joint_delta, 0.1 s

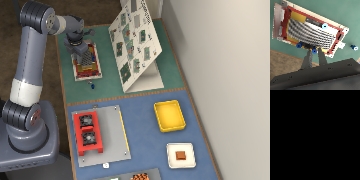R joints -57 39 91 0 50 19, 302 370 879, 0 0 -100, 61 -79 0, 20. Torso joints 484. Base. Camera 236 -845 2269, 17 57 -80, 98 -21 6

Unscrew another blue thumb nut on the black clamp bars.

R500500501499499430492
